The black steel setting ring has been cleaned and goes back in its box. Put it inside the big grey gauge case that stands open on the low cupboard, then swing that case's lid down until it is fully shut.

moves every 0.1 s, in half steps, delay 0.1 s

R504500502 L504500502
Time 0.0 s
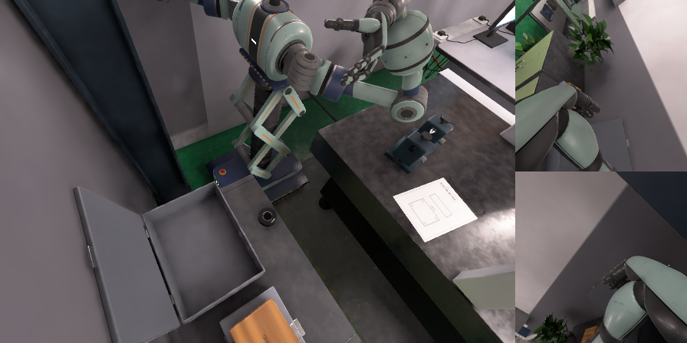C560 R455567455558507419419503442096t515488623i521606624m504606625r487607622e409624545 L547569366407503464465468588096t515512623i521394624m504394625r487393622e632625393

R504498502
Li501500500r500511501
Li502500500m501500500r500542494
Li502500500m502500500r502563467
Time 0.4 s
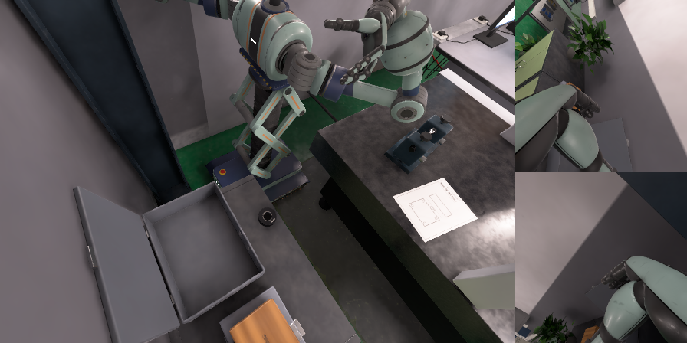C560 R455567455558507419419503442096t515488623i521606624m504606625r487607622e409624545 L547569366407503464465468588096t515512623i522395624m504394625r487411622e632625394

Lr503549448
Lr502522457
Lr501502478
Lr500500492
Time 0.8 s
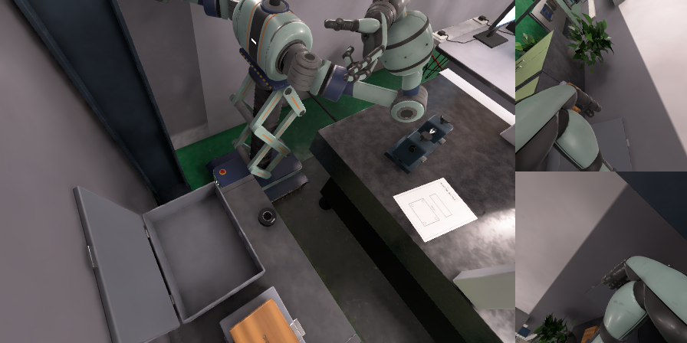C560 R455567455558507419419503442096t515488623i521606624m504606625r487607622e409624545 L547569366407503464465468588096t515512623i523394624m506394625r490460570e632625394

hold
hold
L502500496
L500502490500500498500
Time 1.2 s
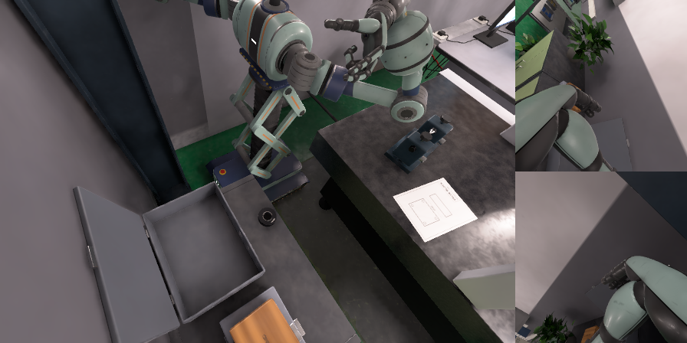C560 R455567455558507419419503442096t515488623i521606624m504606625r487607622e409624545 L547569366407503464465468588096t515512623i523394624m506394625r490460566e632626393

L495504482e494484486
L493506474500500496500e496480494
L491510466500500494500e494480490
L489512458498500494500e494484486
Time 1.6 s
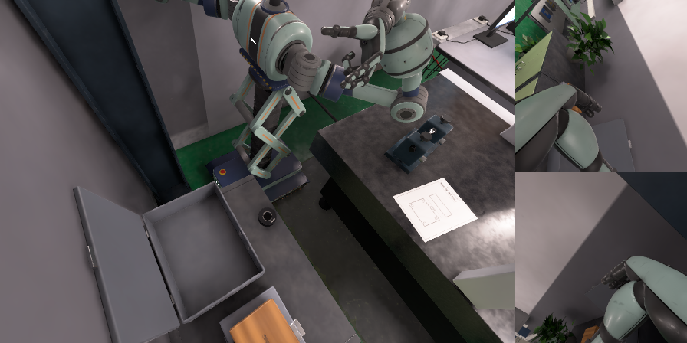C560 R455567455558507419419503442096t515488623i521606624m504606625r487607622e409624545 L544570360407507464464470588096t515512623i523394624m506394625r490460566e632625394

L487518452498500492500e494484486
L486524446500500490500e496484486
L486532440500500488500e494484484
L486538438498500486500e491484482
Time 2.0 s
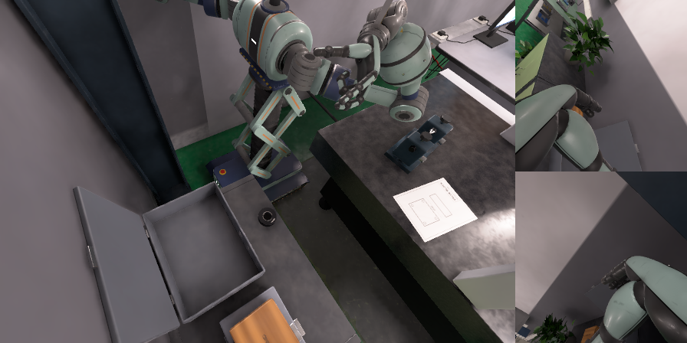C560 R455567455558507419419503442096t515488623i521606624m504606625r487607622e409624545 L540576348407513465462473589096t515512623i523394624m506394625r490460566e632626394

L484548436498500486500e489484480
L486554434498500484500e491482482
L486564434497500482500
L488574436497502480500
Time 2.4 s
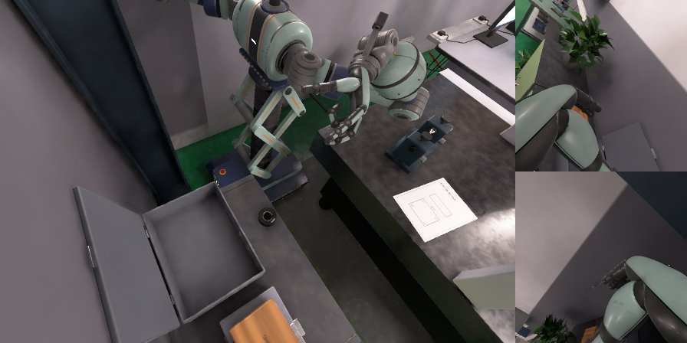C560 R455567455558507419419503442096t515488623i521606624m504606625r487607622e409624545 L536589333409524465460480589096t515512623i523394624m506394625r490460566e632626395

L490580440497504478500
L492588444497504478500
L493596452497506478500
L495600460497508476500
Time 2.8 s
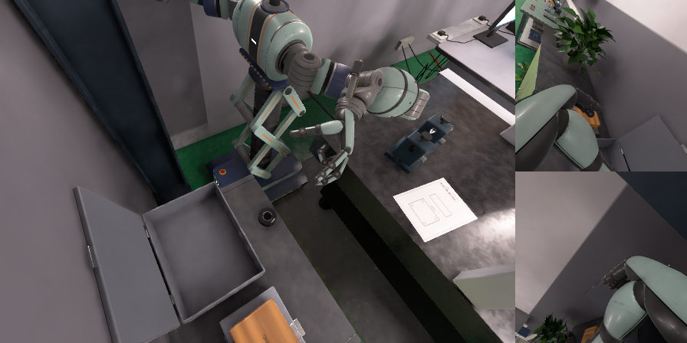C560 R455567455558507419419503442096t515488623i521606624m504606625r487607622e409624545 L533609320413538468461488592096t515512623i523394624m506394625r490460566e633627396

L499604466497508476500e489498472
L501604474497510476500e489504470
L502604484497512478500e489502472
L504602492499512478500e491498474
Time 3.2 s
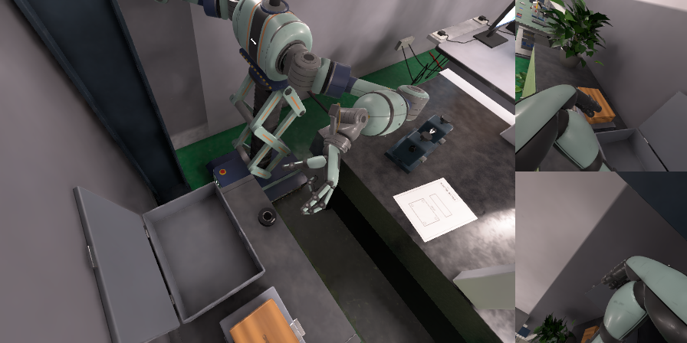C560 R455567455558507419419503442096t515488623i521606624m504606625r487607622e409624545 L532633314419553474468497595096t515512623i523394624m506394625r490460566e633628397

L506600500499512480500e491500472
L508592504499512482500e491504472
Re498514494 L508586510499514482500e489504474
L508580514500514484500e487506472
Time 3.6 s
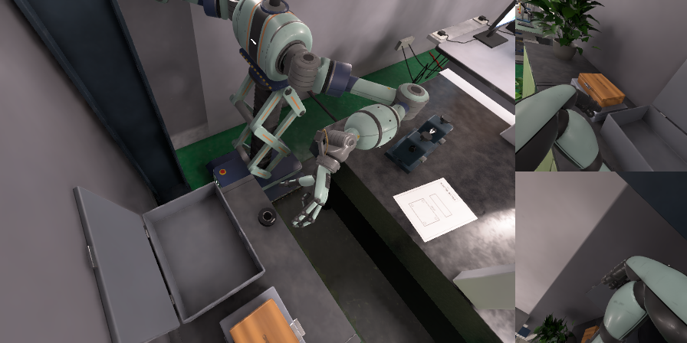C560 R455567455558507419419503442096t515488623i521606624m504606625r487607622e409624545 L533655315426564481477502597096t515512623i523394624m506394625r490460566e634628398

L508568516502512486500e491504474
L509562518502510488500
L506548516502508492500
L506538514502508494500
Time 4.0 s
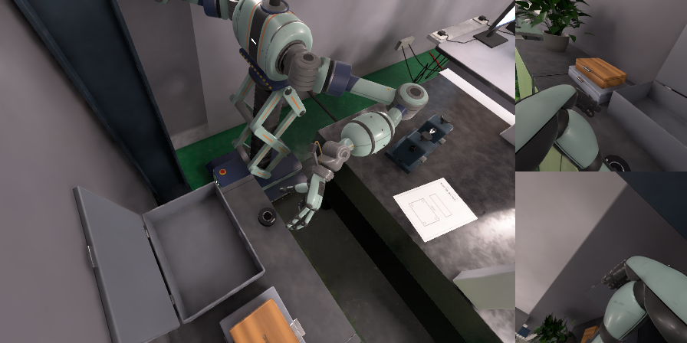C560 R455567455558507419419503442096t515488623i521606624m504606625r487607622e409624545 L534670318430571487486503599096t515512623i523394624m506394625r490460566e634629399

L506528510500506494500
L506516506
hold
hold
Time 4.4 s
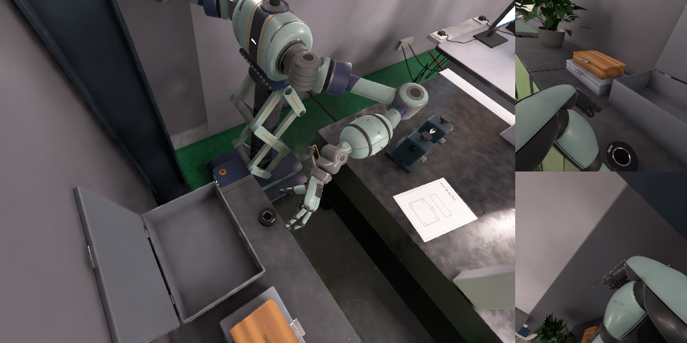C560 R455567455558507419419503442096t515488623i521606624m504606625r487607622e409624545 L535674319432572489488504599096t515512623i523394624m506394625r490460566e634629399

L502498502
hold
L500502502t500498501i500505501m500502500
L492514500502500498500t500495501i500508501m500506500
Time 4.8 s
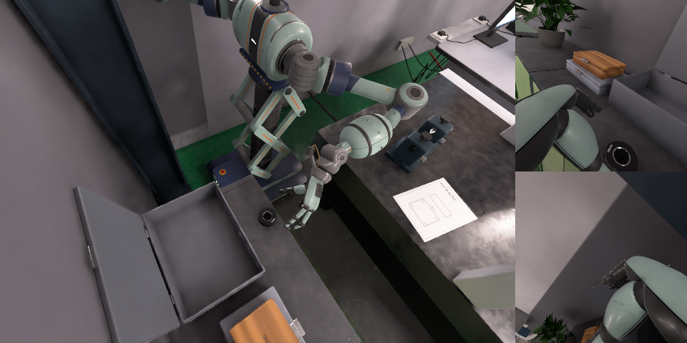C560 R455567455558507419419503442096t515488623i521606624m504606625r487607622e409624545 L534674320432572489488504599096t515512623i523396625m506394625r490460566e634629399

L480530497502500496500t500492501i500507501m500509500
L470544495500500494500t500493501i501505500m500505500
L464550495500500494500t500494500i501504500m500505500
L466546495502500494500t500493501i500503500
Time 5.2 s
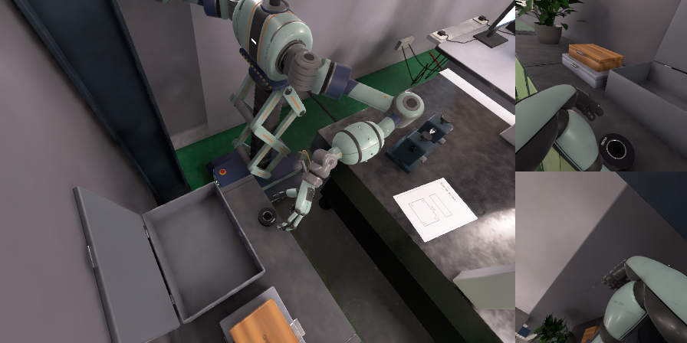C560 R455567455558507419419503442096t515488623i521606624m504606625r487607622e409624545 L528683319435575490489504599084t515503625i524405625m506402625r490460566e630635391

L472536497t499500500i499500500m501500500
L480524499500500496500t500501500i500499500m500501500
L490516500t500501500i501500500m500502500
L496506502i500501500m500502500
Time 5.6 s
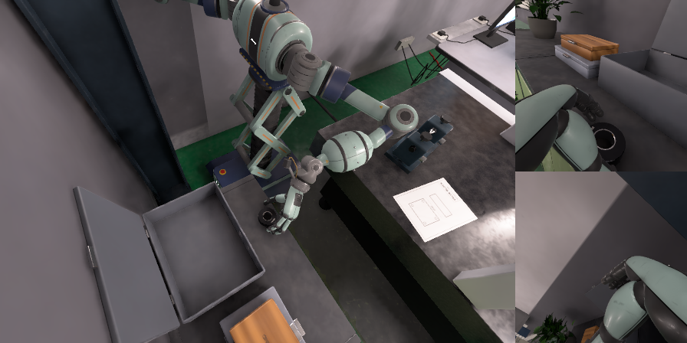C560 R455567455558507419419503442096t515488623i521606624m504606625r487607622e409624545 L523690318437577490489504599082t515501625i524405626m506405625r490460566e626638384

L500500502t500499500
hold
Li500502500m500503500
Lt500497500i500505500m500506500
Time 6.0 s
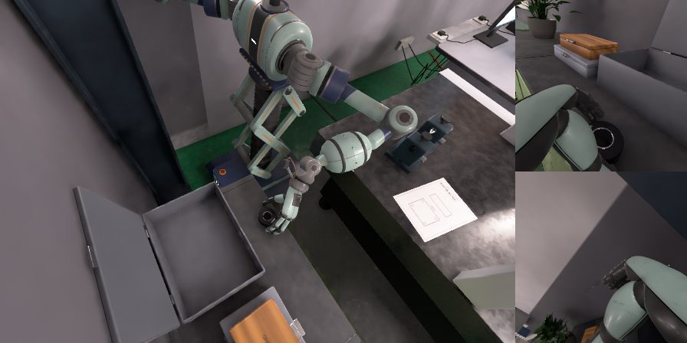C560 R455567455558507419419503442096t515488623i521606624m504606625r487607622e409624545 L522690318437577490489504599079t515500625i523407625m507405625r490460566e626638384

Lt500493500i500508500m500509500
Lt500491500i500510500m500511500
Lt500490500i500511500m499511500
Lt500491500i500511500m499512500
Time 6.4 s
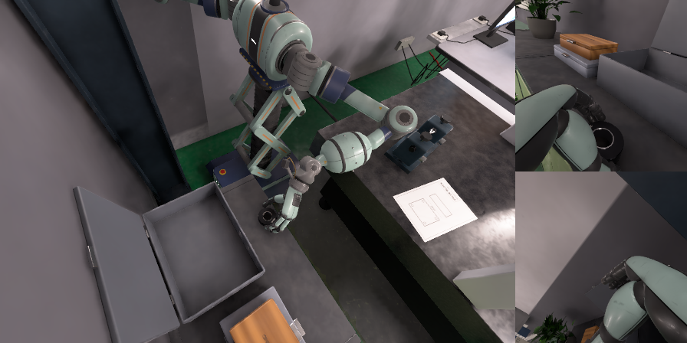C560 R455567455558507419419503442096t515488623i521606624m504606625r487607622e409624545 L522690318437577490489504599059t515491625i523418626m507416625r490460566e626638384

Lt500491500i500506500m499500500
Lt500491499m500504499r500499499
Lt502473496i499511498m499512497r500500497
Lt503459488i498521495m499521494r500500497
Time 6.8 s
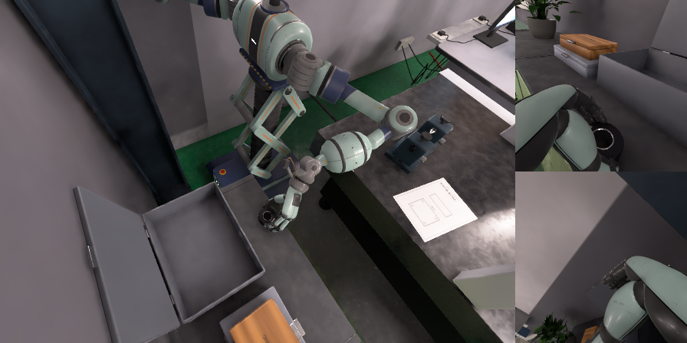C560 R455567455558507419419503442096t515488623i521606624m504606625r487607622e409624545 L522690318437577490489504599053t515488625i524421626m507418625r490460565e626638384

L504500500t504458488i498522495m499522494r500500497
Lt504456486i498525494m499526493r500500497
Lr500500497
Lt504456485r500500497
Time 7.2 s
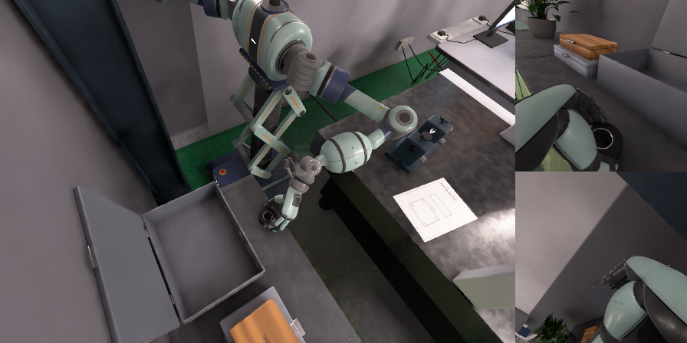C560 R455567455558507419419503442096t515488623i521606624m504606625r487607622e409624545 L522690318437577490489504599051t515486625i524422625m506419625r490460561e626638384

Li497525494r500499497
L504498502
L504488502
L502472502r500499498
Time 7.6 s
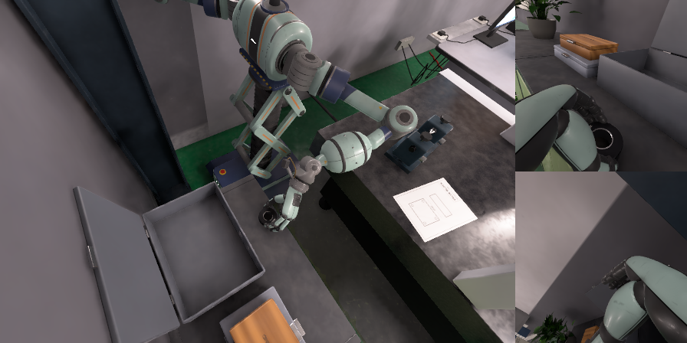C560 R455567455558507419419503442096t515488623i521606624m504606625r487607622e409624545 L523689318438577490489504599051t514486624i524423625m506419625r490459558e626637384

L502448502e489492480
L502430502t505457486i498523494m500524493
L500416500500496500500t505458487i498522495m500523493r500499499
L496412498500490500500
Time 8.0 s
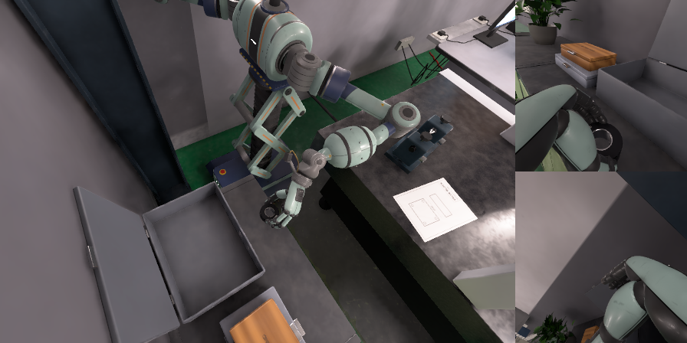C560 R455567455558507419419503442096t515488623i521606624m504606625r487607622e409624545 L522676318438577489487503599050t514487624i524423625m506420625r490458556e627634385

L486422492500490500500t505460488i497521495m500522494
L473436483500490500500
L459452473500488500500t505460489
L445466468498486502500e425492404
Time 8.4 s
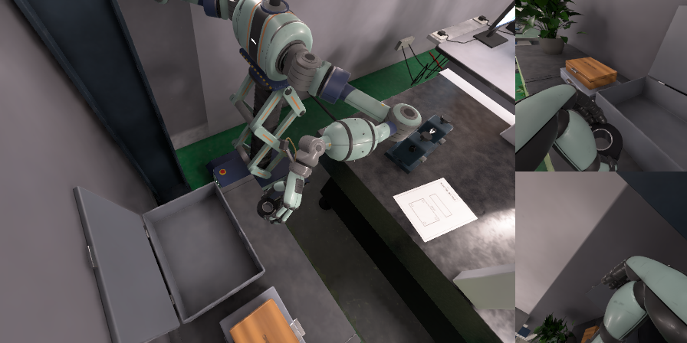C560 R455567455558507419419503442096t515488623i521606624m504606625r487607622e409624545 L516662314439578484479503598051t515487624i523423625m507420625r490457556e621632376

L431480458498486500500e403490395
L421490452500484500500
L412494449500484500500
L412498449498482500500
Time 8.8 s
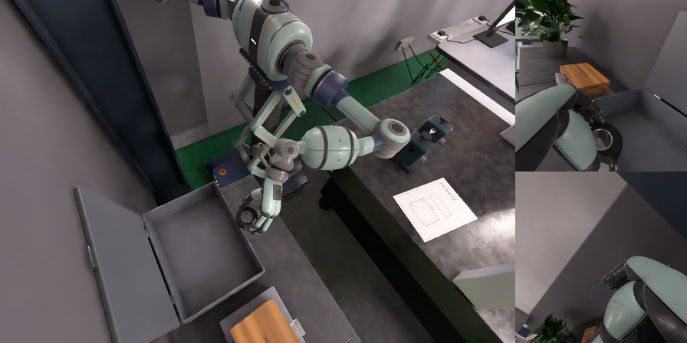C560 R455567455558507419419503442096t515488623i521606624m504606625r487607622e409624545 L498660303441577477467503594051t515487624i523423625m507420625r490457556e603629357

L414496449498482500500
L418498450498484500500
L427510456498484500500
L437522464500486500500e387492465
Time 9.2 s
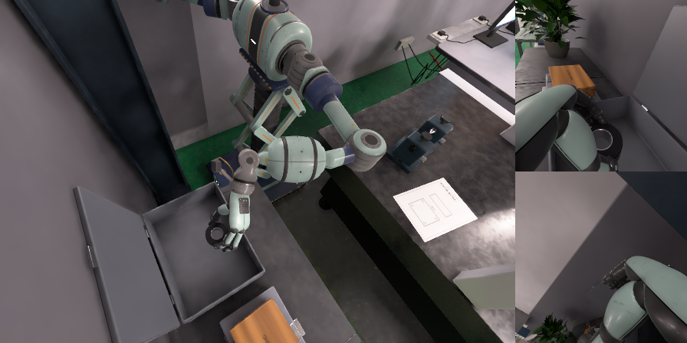C560 R455567455558507419419503442096t515488623i521606624m504606625r487607622e409624545 L479661292444577469456503589051t515487624i523423625m507420625r490457556e580626345

L451540471500488500500e403496475
L465552477498490500500e417504482
L480568487
L490572492
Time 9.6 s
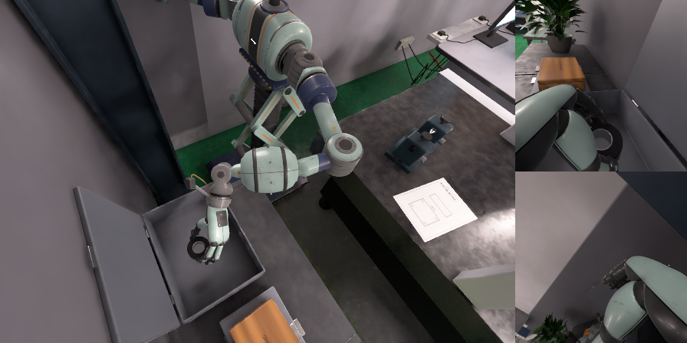C560 R455567455558507419419503442096t515488623i521606624m504606625r487607622e409624545 L470673286447577466449504586051t515487624i523423625m507420625r490457556e566627342

L498566496
L500556498
L500542500
L500530502
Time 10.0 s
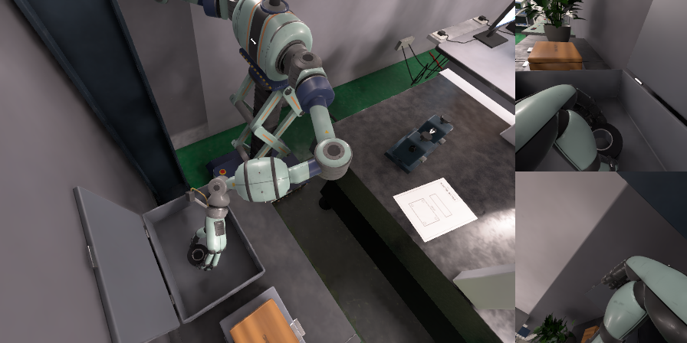C560 R455567455558507419419503442096t515488623i521606624m504606625r487607622e409624545 L468686285447577466450504586051t515487624i523423625m507420625r490457556e563631342

L502518502
L504508504
L504506504t504459488
Lm499523493
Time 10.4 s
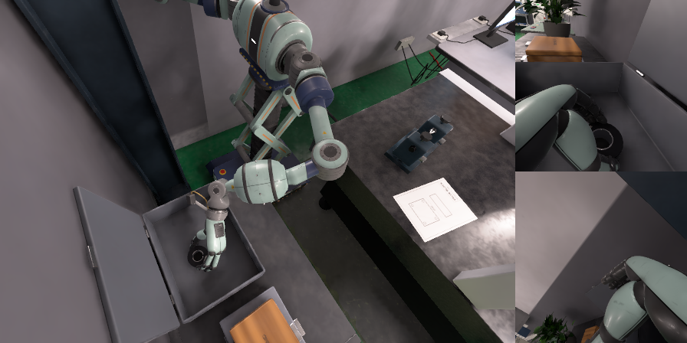C560 R455567455558507419419503442096t515488623i521606624m504606625r487607622e409624545 L468689285447577465449504586050t516487624i524423625m507420625r490457556e562632342

hold
Lt504458487i498522495
L502498502500500500500
hold
L502498502
hold
L502496504
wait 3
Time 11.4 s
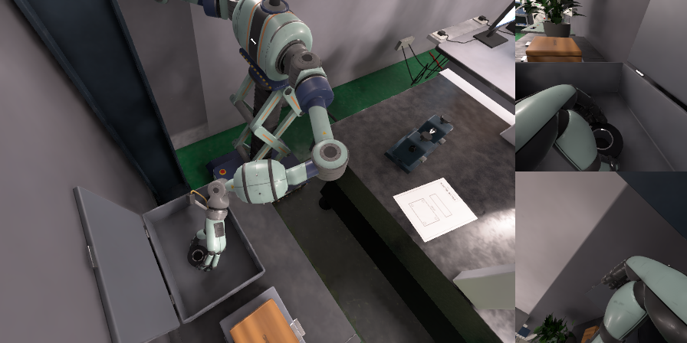C560 R455567455558507419419503442096t515488623i521606624m504606625r487607622e409624545 L468688285447577465450504586050t516487624i524423625m507420625r490457556e562632342

L504498502t503463491i498519496m499520495
Lt501484498i499508499m500509498
Lt500501500i500499500m501500500
Lm500499500
L502498502i500499500
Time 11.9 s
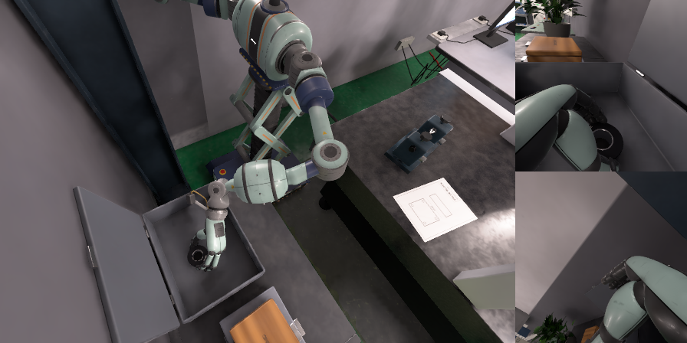C560 R455567455558507419419503442096t515488623i521606624m504606625r487607622e409624545 L468688285447577465449504586055t516490624i524421626m507418625r490457556e562632342

Lt500499500m500499500
Lt500501500i500498500m500498500
Lt500505500i500494500m500494500r500501502
Lt500508500i499491500m500491500r500501505
Lt499504500i499494500m500494500r500503506
Lm500498500r500502506
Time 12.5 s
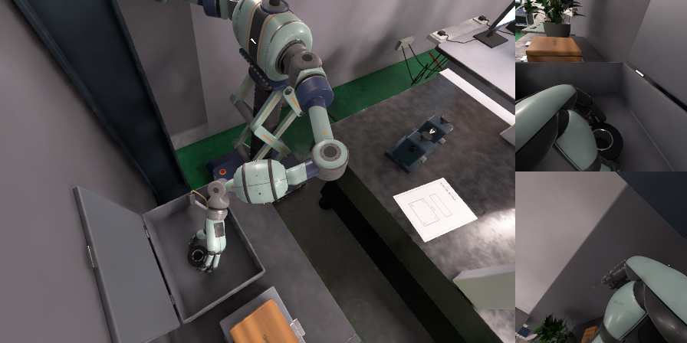C560 R455567455558507419419503442096t515488623i521606624m504606625r487607622e409624545 L468688285447577465449504586069t516496625i524414626m506410625r490458559e562632342

L504488502t500502500i500496500m500497500r500501505
L504476502t500502500
L502458500498504498500m500499500r500500502
L502440500492510494500t500499500m500501500
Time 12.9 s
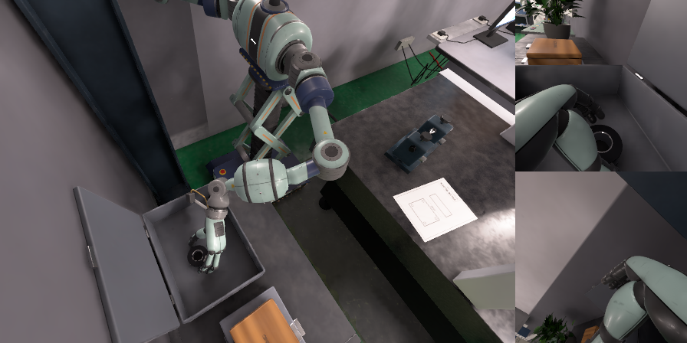C560 R455567455558507419419503442096t515488623i521606624m504606625r487607622e409624545 L468685285447577465450504587074t515497625i524409626m507407625r490460565e563631342

L500434502486516490500t500495500i500504500m500505500
L496436504484522486500t500492500i500507500m500508500
L494436504482524485500t500490500i500510500m500510500
L492436504480524485500t500489500i500510500m500511500
